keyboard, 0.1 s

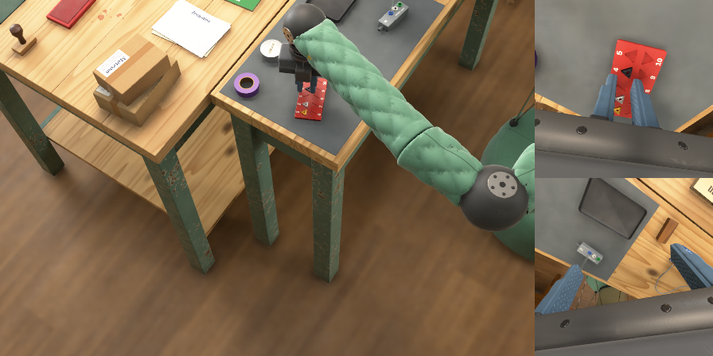R 114 1094 1261, 0 100 0, -18 0 98, 110. L 2 1329 936, 0 100 -1, 98 0 -18, 19. Camera 1361, -6 88 47, 100 7 0

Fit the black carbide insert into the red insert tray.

L> d1 f1 w1
